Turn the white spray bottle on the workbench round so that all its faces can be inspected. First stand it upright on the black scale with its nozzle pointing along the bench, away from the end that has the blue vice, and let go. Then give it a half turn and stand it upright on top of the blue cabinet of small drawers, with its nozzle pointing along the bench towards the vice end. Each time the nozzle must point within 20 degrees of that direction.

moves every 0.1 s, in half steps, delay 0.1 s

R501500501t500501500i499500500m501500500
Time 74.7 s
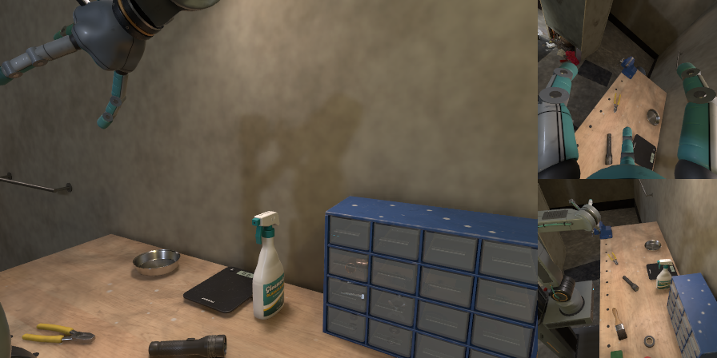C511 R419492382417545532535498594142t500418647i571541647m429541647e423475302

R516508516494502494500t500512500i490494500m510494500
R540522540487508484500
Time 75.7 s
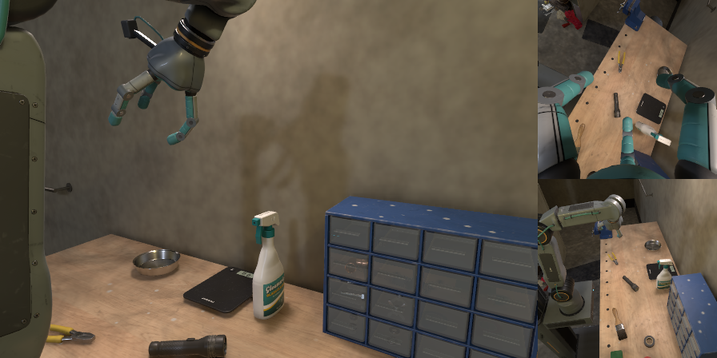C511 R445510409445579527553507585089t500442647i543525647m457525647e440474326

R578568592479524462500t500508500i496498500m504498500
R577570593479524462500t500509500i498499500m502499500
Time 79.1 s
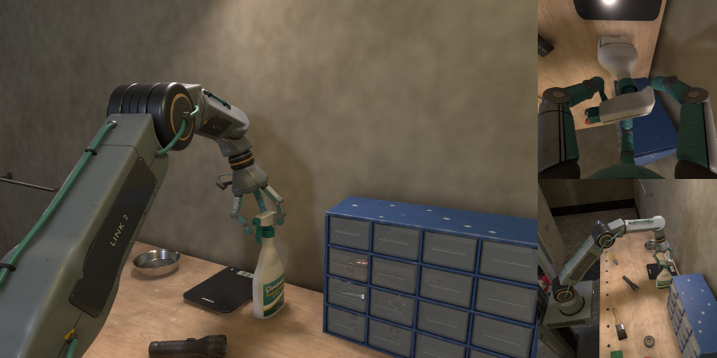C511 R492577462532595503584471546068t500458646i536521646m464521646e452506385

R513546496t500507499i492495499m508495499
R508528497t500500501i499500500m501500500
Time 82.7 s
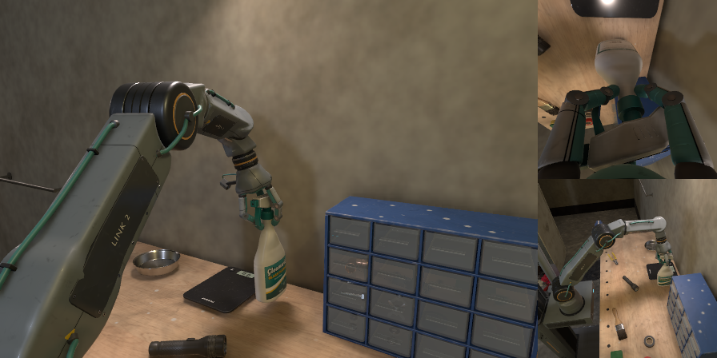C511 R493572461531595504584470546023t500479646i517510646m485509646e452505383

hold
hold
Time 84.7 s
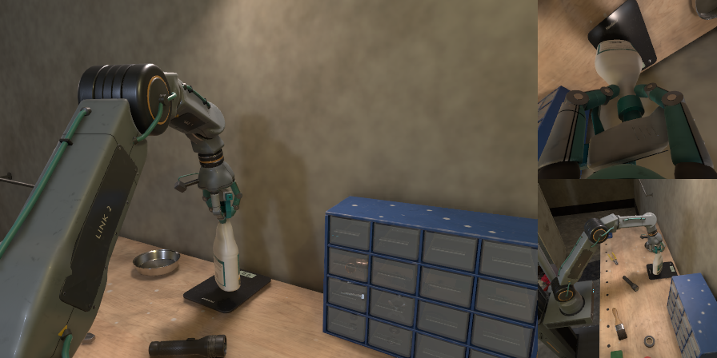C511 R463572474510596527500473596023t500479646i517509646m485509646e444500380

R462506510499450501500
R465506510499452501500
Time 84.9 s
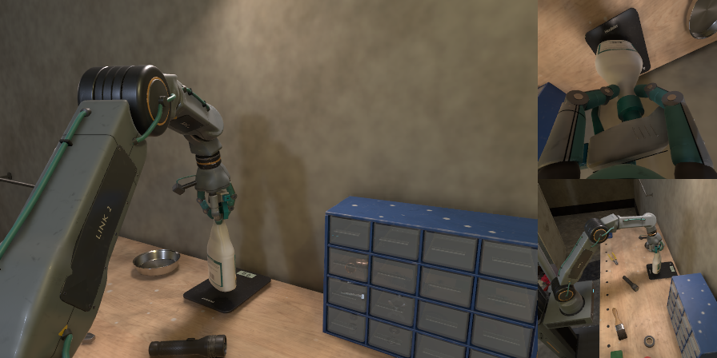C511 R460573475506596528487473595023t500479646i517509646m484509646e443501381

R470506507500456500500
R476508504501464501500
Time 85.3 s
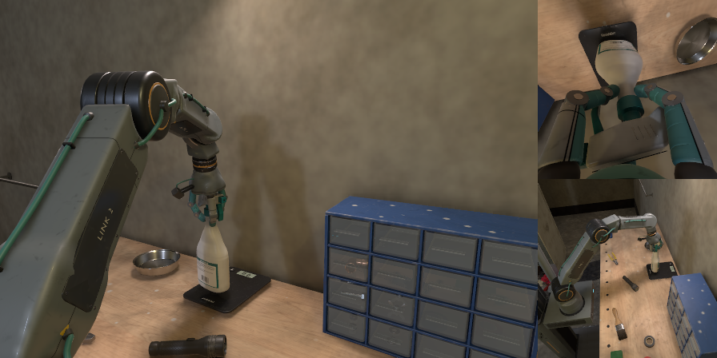C511 R455575477500596528466473590023t500479646i517509646m484509646e443502382

R497522497500494500500
R500518494
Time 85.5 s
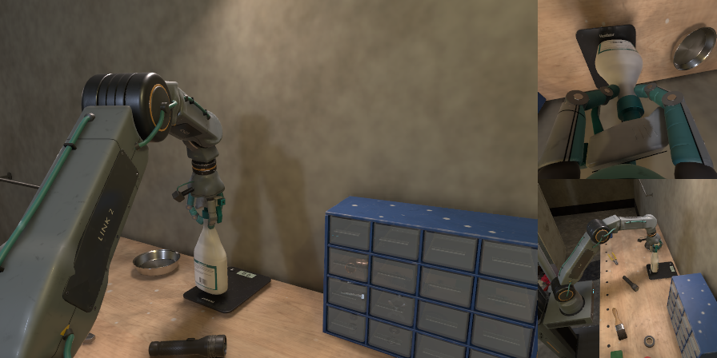C511 R454577477498596528462473589023t500479646i517509646m484509646e443502382

hold
R501500496
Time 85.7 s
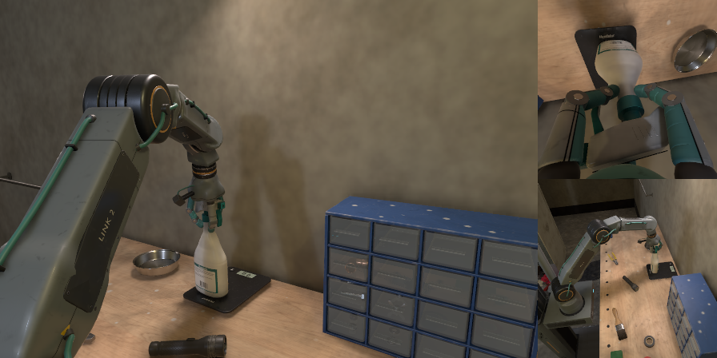C511 R454580477498596528461473588023t500479646i517509646m484509646e443503383

R501496496
hold
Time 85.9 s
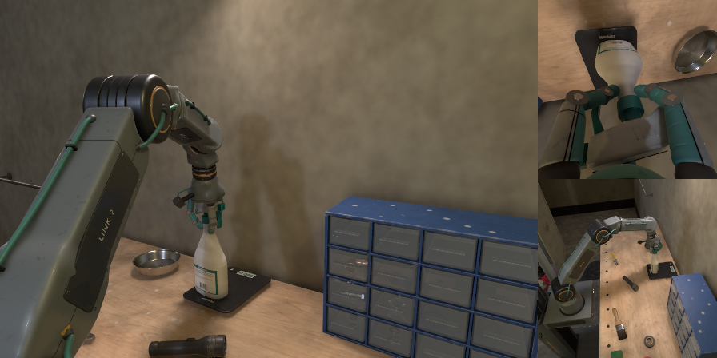C511 R454580477498596528461473588023t500479646i517510646m484509646e443503383

hold
R500500497t500518492i478486486m520488488
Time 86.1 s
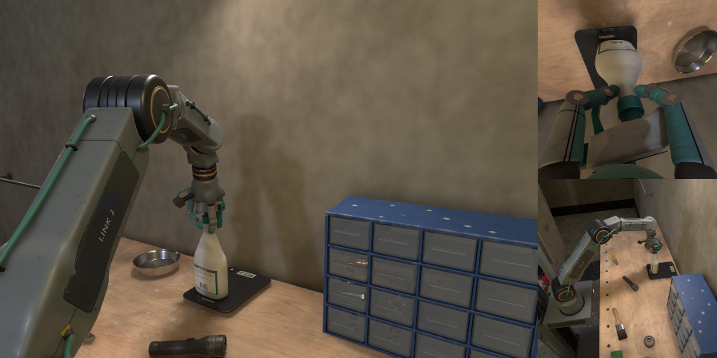C511 R454580477498596528461473588023t500479646i517510646m484509646e443503383

Rt500506498i492495497m507495497
Rt500499500i501500500m499500500
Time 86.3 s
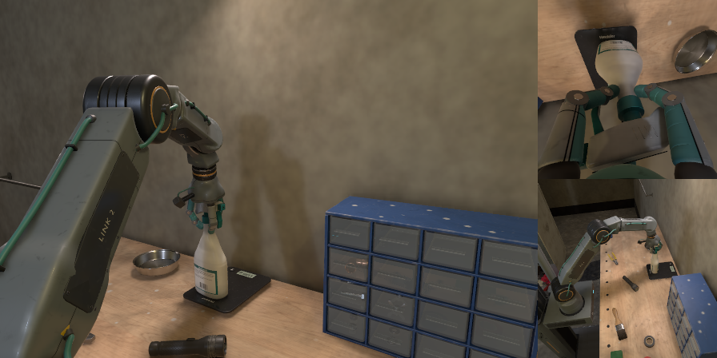C511 R454580477498596528461473588023t500479646i517510646m484509646e443503383

Rt500497500i503501500m497501500
Rt500495500i504502500m496502500
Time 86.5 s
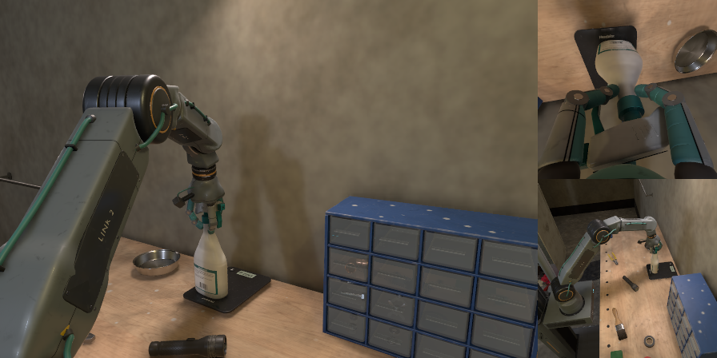C511 R454580477498596528461473588025t500478646i518510647m483510646e443503383

Rt500482500i516509499m483509500
Ri520511498m478513499
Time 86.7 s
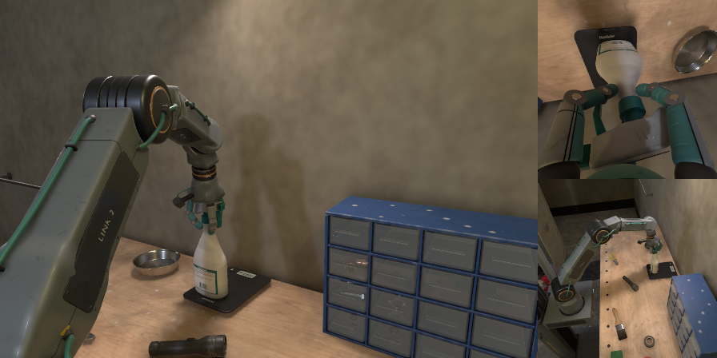C511 R454580477498596528461473588032t500475646i521513647m481511646e443503383

Ri516509499m484509500
Ri506504500m494504500
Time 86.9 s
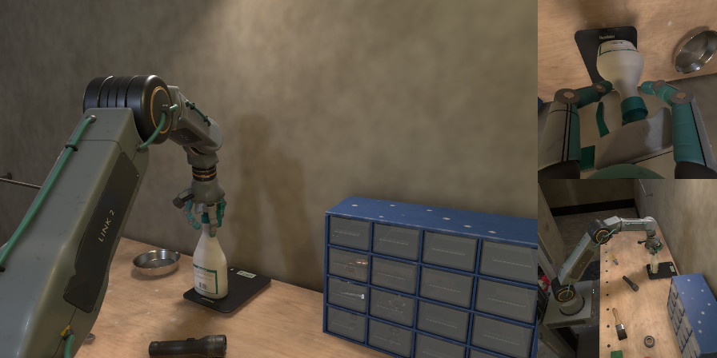C511 R454580477498596528461473588061t500461647i534519646m467519646e443503383

Ri500500501
R501492496t500495500i502501500m497502500
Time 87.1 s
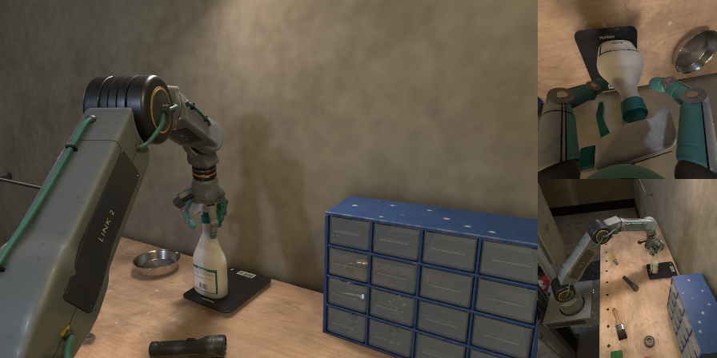C511 R454580477498596528461473588068t500460646i538522646m463521646e443503383

R500464489i502501500m497502500
R499430482
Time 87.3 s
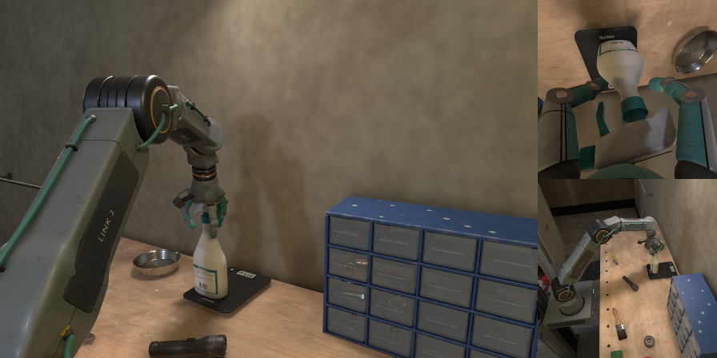C511 R454580477498596528461473588070t500457646i538522646m463521647e443503383

R499394476
R504372473501500504500
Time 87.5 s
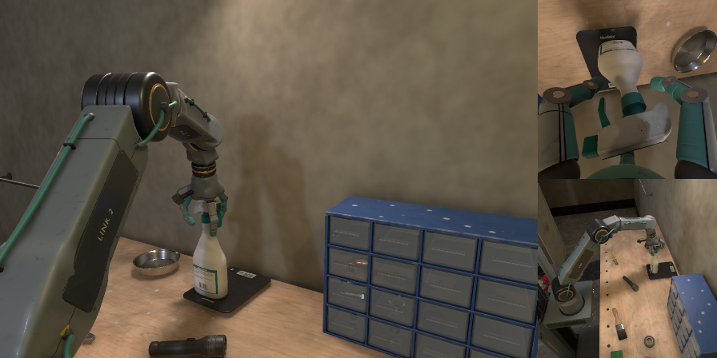C511 R454574475498596528461473588074t500455646i539522646m461522647e443500380

R517372463506504517500
R532386450509508531500
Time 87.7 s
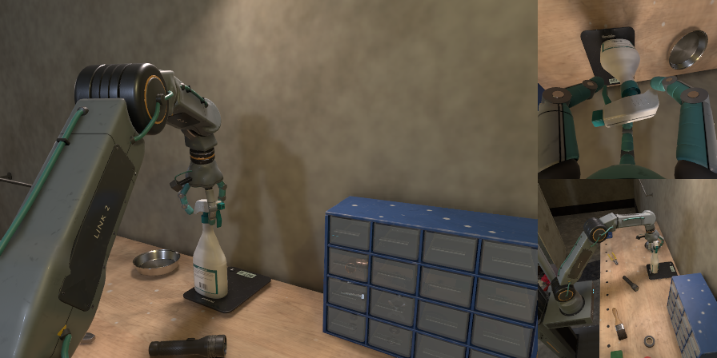C511 R454564474497596529461472588074t500455646i539522646m461523647e444497377

R547418439509512542500
R552452433507514547500
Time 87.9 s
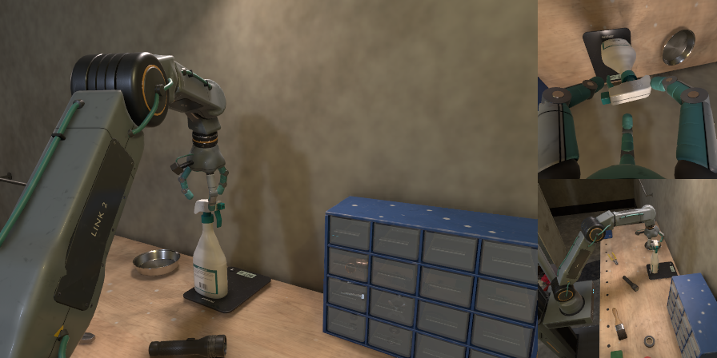C511 R455557471492595530465469588074t500455646i539522646m461523647e445495374

R554494435503516548500
R549524439497518548500t500494500i505503500m495503500
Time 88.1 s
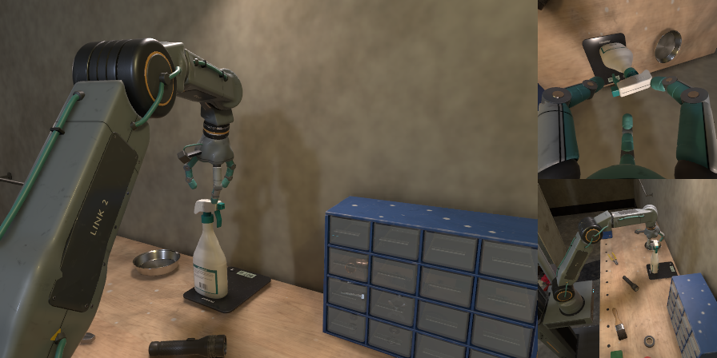C511 R460552464478592534475461589074t500455646i539522646m461523647e451491367

R545548446494520548500t500482500i516509500m484509500
R538564450490522547500t500482500i516509500m484509500
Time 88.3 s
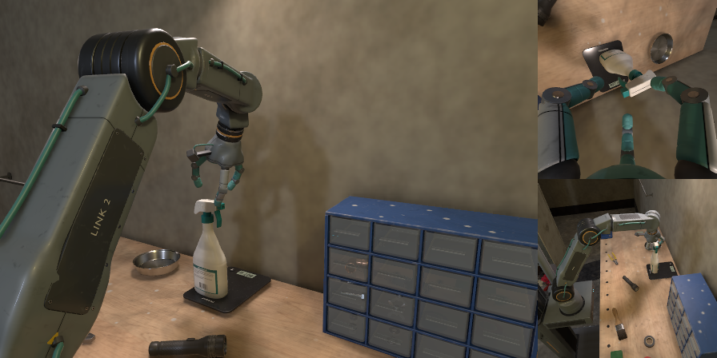C511 R464554460468588534485459590079t500452646i541524646m459524647e455491365

R531576455490524547500
R523582460490524547500
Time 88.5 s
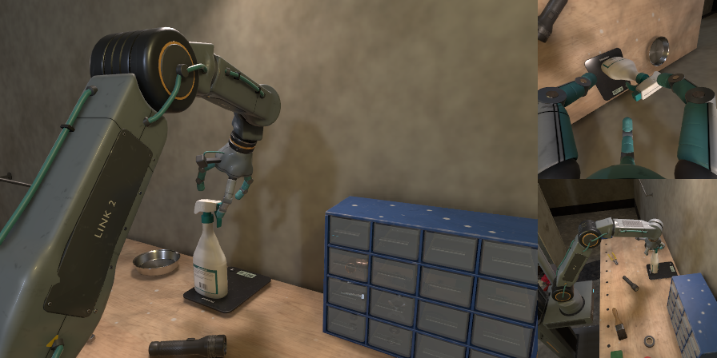C511 R466558457461585535493460591101t500441647i550529647m450529647e457492365

R517584466492524545500
R511584475493526544500
